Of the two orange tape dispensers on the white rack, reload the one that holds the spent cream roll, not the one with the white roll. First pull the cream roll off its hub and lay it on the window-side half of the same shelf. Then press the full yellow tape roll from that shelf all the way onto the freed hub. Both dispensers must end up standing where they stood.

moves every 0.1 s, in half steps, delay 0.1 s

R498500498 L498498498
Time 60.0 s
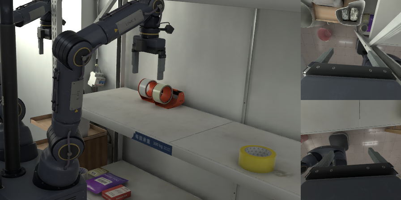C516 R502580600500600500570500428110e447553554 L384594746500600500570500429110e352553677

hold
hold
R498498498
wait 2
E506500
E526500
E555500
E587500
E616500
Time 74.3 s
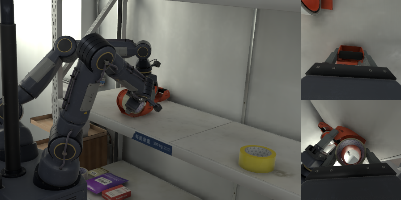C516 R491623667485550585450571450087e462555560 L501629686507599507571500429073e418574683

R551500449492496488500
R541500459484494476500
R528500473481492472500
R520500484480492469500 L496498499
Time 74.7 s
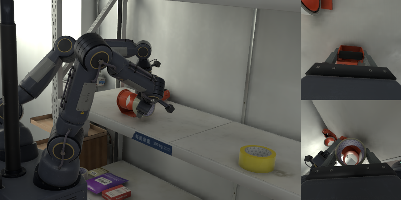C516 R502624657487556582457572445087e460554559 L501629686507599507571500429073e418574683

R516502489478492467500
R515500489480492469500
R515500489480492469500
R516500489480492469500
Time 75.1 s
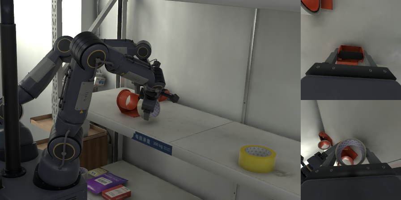C516 R506624653497569572478570432087e457553559 L501629686507599507571500429073e418574683

R516500489480492469500
R515498489480492469500
R515498487480492467500
R515498489480492467500
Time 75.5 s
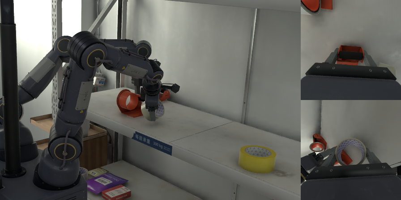C516 R510625651510579561498561421087e456553559 L501629686507599507571500429073e418574683

R516498489478492469500
R517498487478492469500
R517498487480492469500
R517496487480492469500
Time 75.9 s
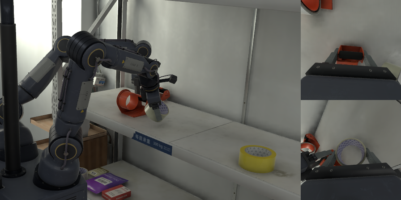C516 R515624649526583549516546413087e455553558 L501629686507599507571500429073e418574683

R516496489480492469500
R516496489480492469500
R519494487480492467500
R519494487480492467500
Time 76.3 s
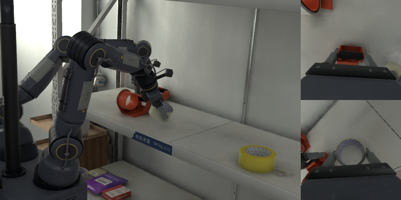C516 R519624646543582539530528409087e456553559 L501629686507599507571500429073e418574683

R517496487480492469500
R517498487481492472500
R512516490486494479500
R505534495491496486500
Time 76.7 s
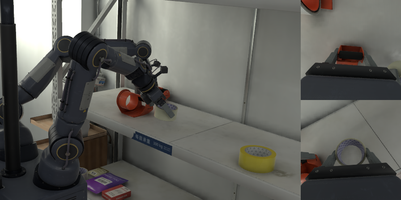C516 R524624644559575530540506408087e457553559 L501629686507599507571500429073e418574683

R500542498
R498536500
R496522499
hold
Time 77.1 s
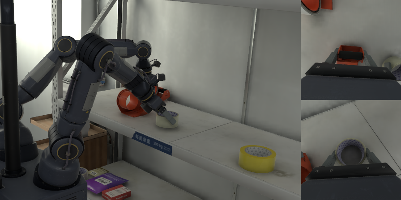C516 R525632643563573528541500409087e462554561 L501629686507599507571500429073e418574683

hold
hold
R498498500500500500500
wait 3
R498498500500500500523
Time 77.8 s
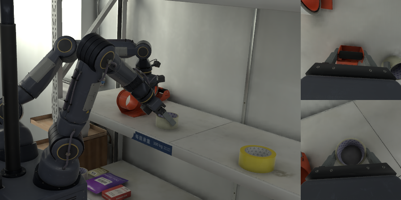C516 R525632643563572529542500409087e462555561 L501629686507599507571500429073e418574683

hold
hold
hold
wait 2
R490490498
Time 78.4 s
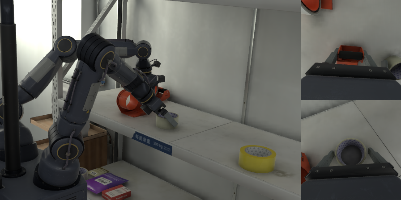C516 R525632643563572529542500409110e462555561 L501629686507599507571500429073e418574683

R479470492500500502500
R476450477500502502500
R487440453500506500500
R508448430500510498500
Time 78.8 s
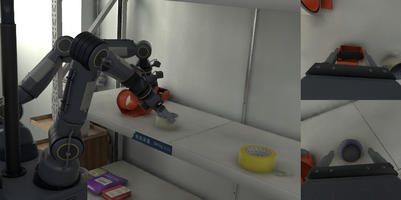C516 R522627641563573528541500409110e456553558 L501629686507599507571500429073e418574682

R533472417500514498500
R553494411500516500500
R562502406500518500500
R561500408498518498500
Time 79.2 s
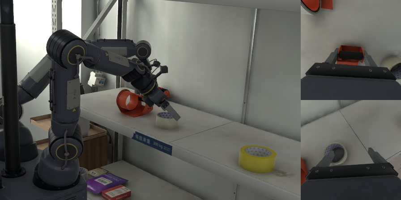C516 R529620624565572522532500405110e442552555 L501629686507599507571500429073e418574683

R559500408498518498500
R560500406500518500500
R557500407500516500500
R560500406500516498500
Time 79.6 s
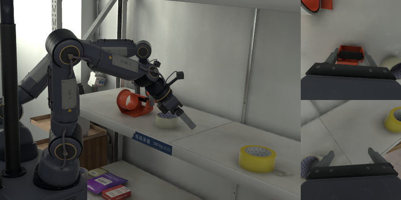C516 R542621604568572514520500402110e441552556 L501629686507599507571500429073e418574683

R559500408500518498500
R557500409500518498500
R557500409500518498500
R558500405498518498500
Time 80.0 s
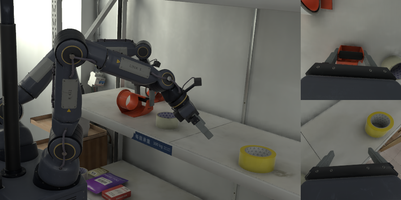C516 R556621585569572505507500400110e445552557 L501629686507599507571500429073e418574683

R557498407498516498500
R554498415500516498500
R545498427500514498500
R531498447500510500500
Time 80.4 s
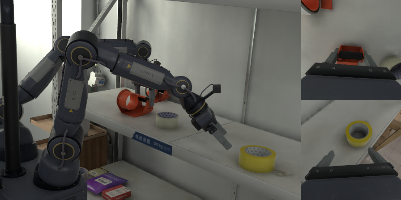C516 R569622565570571497495500400110e454553559 L501629686507599507571500429073e418574683

R513498474
hold
hold
hold
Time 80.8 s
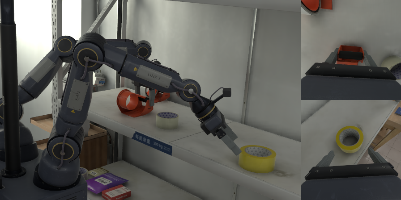C516 R574622558570571493490500400110e459554559 L501629686507599507571500429073e418574683

hold
hold
hold
R515520499498500498500
R533542498
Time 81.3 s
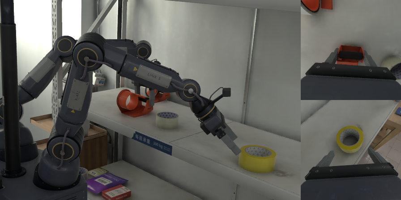C516 R574622558570571493490500400110e458554559 L501629686507599507571500429073e418574683

R543546498
R543530498
R537516497
R529506496
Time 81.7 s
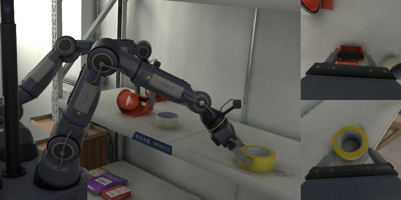C516 R584631557570571493490500400110e469557560 L501629686507599507571500429073e418574683

R515500497
hold
hold
R498496502500500498460
R498498500500500498460
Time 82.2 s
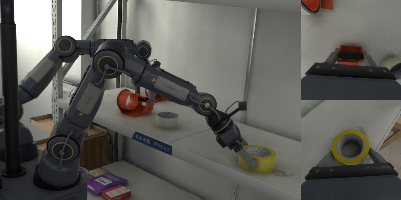C516 R587632557570571493490500400110e473559560 L501629686507599507571500429073e418574683

R496498499500500500460
hold
hold
hold
R498482500
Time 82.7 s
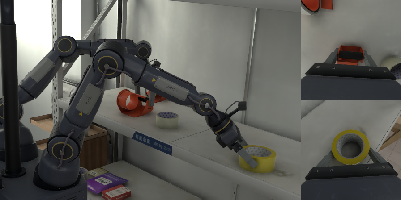C516 R587632557571570493490500400108e473559560 L501629686507599507571500429073e418574683

R498456500
R495422503
R491400504
R480400520507500504500
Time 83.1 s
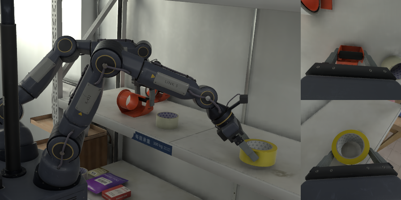C516 R587624557570571493490500400108e470558560 L501629686507599507571500429073e418574683

R461420543516500511500
R443450562521500518500
R430474574524498521500
R427490577528498524500
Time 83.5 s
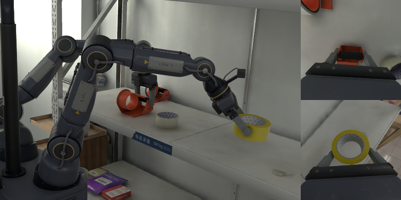C516 R580607565564577500490509401108e463555560 L501629686507599507571500429073e418574683

R427496577528498524500
R429498580528498524500
R429498578527498526500
R427496577529498526500
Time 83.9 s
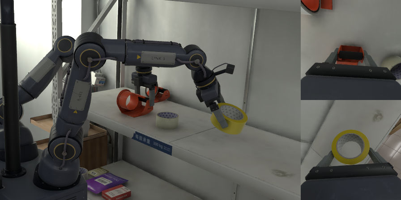C516 R565606581550585517488526404108e458554559 L501629686507599507571500429073e418574683

R428496575530498524500
R430494574530498524500
R433496572528498524500
R433494572528498524500
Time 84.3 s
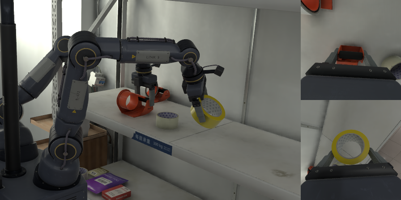C516 R550605598533587536483543411108e454553558 L501629686507599507571500429073e418574683

R430494576529498526500
R433492572527498526500
R433492572528498524500
R430490574528498524500
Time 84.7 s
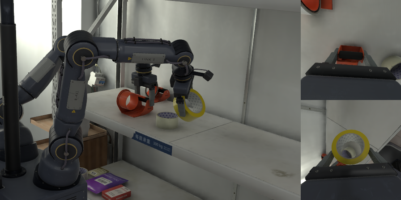C516 R536605613516583554474556421108e452553557 L501629686507599507571500429073e418574683

R430490574528500524500
R430490574528498524500
R430488574528498524500
R428488575528498524500
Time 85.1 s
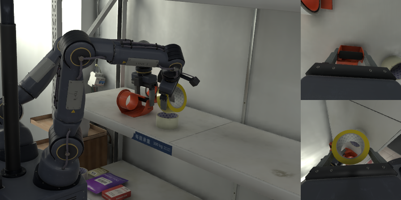C516 R521603630501571570464566434108e449552556 L501629686507599507571500429073e418574683

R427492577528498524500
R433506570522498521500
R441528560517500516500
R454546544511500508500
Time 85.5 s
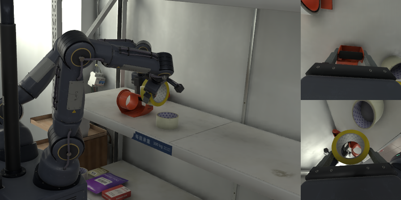C516 R506603646489555582452570447108e449553556 L501629686507599507571500429073e418574683

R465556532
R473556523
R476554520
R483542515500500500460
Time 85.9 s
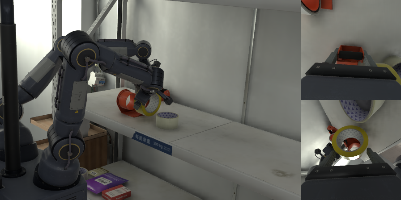C516 R499614654487551585450571450090e452553557 L501629686507599508571500429073e418574683

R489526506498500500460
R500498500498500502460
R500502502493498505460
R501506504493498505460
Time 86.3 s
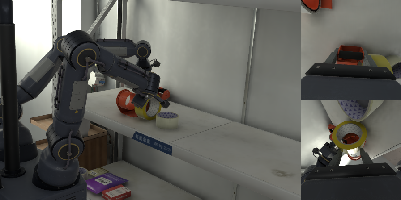C516 R497615655488547587451574454048e452553557 L500629686507599508571500429073e418574683

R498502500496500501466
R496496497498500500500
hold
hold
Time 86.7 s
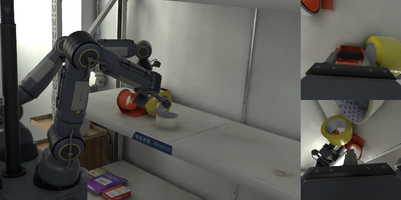C516 R498616656487550586450572451000e453553557 L501629686507599507571500429073e418574683

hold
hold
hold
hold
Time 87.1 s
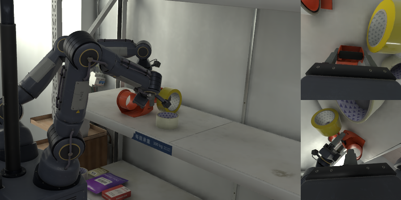C516 R498616656487550586450572451000e453553557 L501629686507599507571500429073e418574683

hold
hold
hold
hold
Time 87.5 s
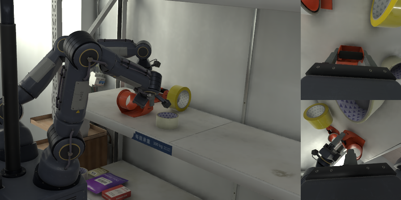C516 R498616656487550586450572451000e453553557 L501629686507599507571500429073e418574682

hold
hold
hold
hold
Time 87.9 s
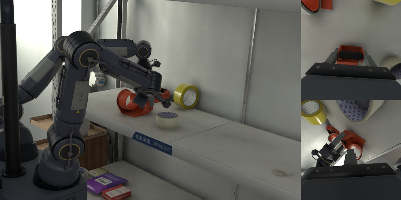C516 R498616656487550586450572451000e453553557 L501629686507599507571500429073e418574682

hold
R504498511496498491540 L478490520
R514498521489494482540 L457484540
R520498531485492475540 L437484561
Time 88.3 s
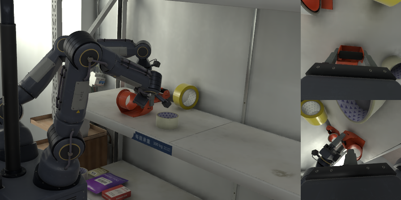C516 R499616656488551585452572450000e454553557 L500628687507599508571500429073e416573683

R525496536484490470540 L427490571
R527496536482490468540 L422492574
R527496536482490466540 L422494574
R528496534482490466540 L432496564
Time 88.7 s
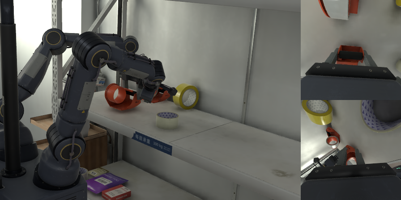C516 R504615664494563577472573438033e460554561 L485626702508599507571500429073e402567690

R526496532482490468540 L447498549
R528496532482490468500 L473498525
R528496532482490468500
R529496530482490468500 L498496500
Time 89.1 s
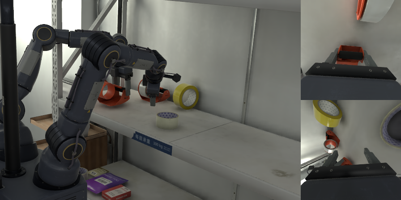C516 R511615672505573568495568427088e467555567 L474626713508599507571500429073e393564693

R529494530482490466500
R526494532480490465500
R526494532482490468500
R528494532482490468500
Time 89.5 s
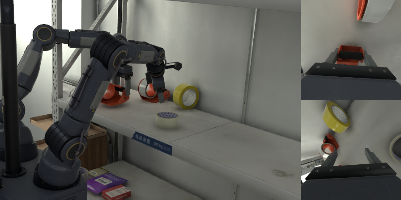C516 R517614679519579558517556419088e471556575 L474626713507599507571500429073e393564693

R529494530482490466500
R528492532482490466500
R528492532482490468500
R530492535482490468500
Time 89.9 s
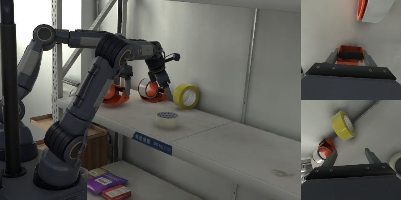C516 R524613686534580550535538414088e473557585 L474626713507599507571500429073e393564693

R530490535482490468500
R531490537482490466500
R530490535482490468500
R526490532485492471500
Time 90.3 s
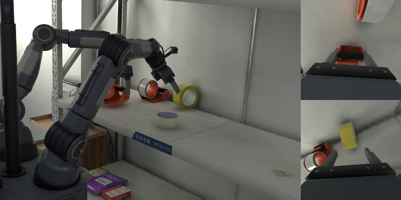C516 R531611694550576542548516414088e474559596 L474626713507599507571500429073e393564693

R522492525488494477500
R510494512495496487500
R502496502
R498498498500500500500
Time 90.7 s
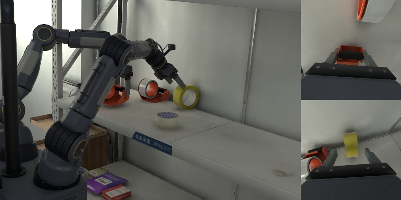C516 R536610700560570538554500416088e474561603 L474626713507599507571500429073e393564693

hold
hold
hold
hold
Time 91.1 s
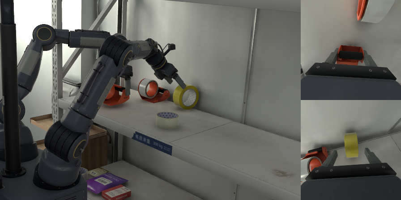C516 R536610700560570538554500416088e474561603 L474626713507599507571500429073e393564693

hold
R498500498
hold
hold
R498498498
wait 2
R511516504
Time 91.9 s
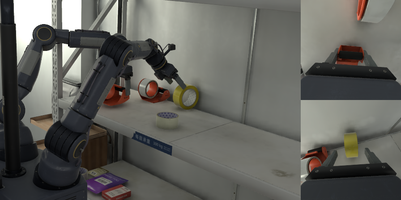C516 R536610700560570538554500416088e474561603 L474626713507599507571500429073e393564693

R527534509
R534544515
R531540516500498500500
R525532515
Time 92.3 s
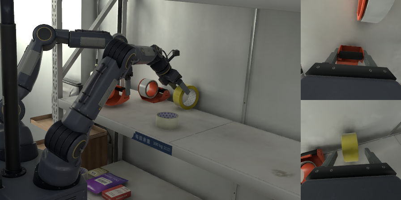C516 R542617702560571538554500416088e477564607 L474626713507599507571500429073e393564693

R520524512 L496498497
R513514507
hold
hold
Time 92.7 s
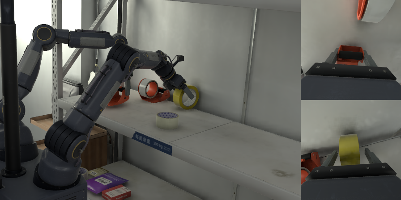C516 R546622705559571538555500416088e480567611 L474626713507599507571500429073e392564693

R496498499500500500460
R496498499500500500460
R498498500500500500460
R498498498
hold
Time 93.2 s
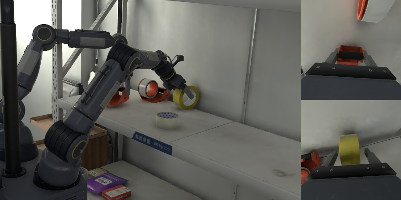C516 R546622705559571538555500416079e480567611 L474626713507599507571500429073e392564693

R498498498500500500460
R498498498500500500460
R498498498500500500490
R498498498502500500490
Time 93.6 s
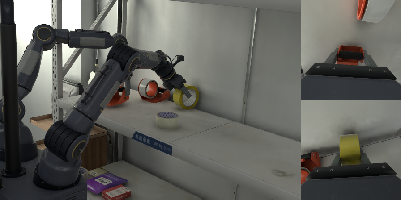C516 R546622705559571538555500416048e480567611 L474626713507599507571500429073e392564693

R498498498502500500490
R495496497
R484484487
R473472472500502500500
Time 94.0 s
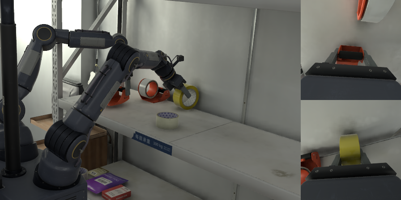C516 R545622704559571539555500416047e480567610 L474626713507599507571500429073e392564693

R466472444500506498500
R467482418500510498500
R471490402500510500500e476466426
R472498407500510502500
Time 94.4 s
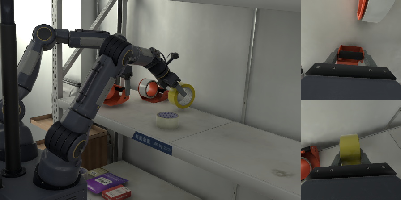C516 R539618691561570536551500414047e474560600 L474626713507599507571500429073e392564693

R477508422498510500500
R479514443498506500500
R484518468500504500500
R489518485
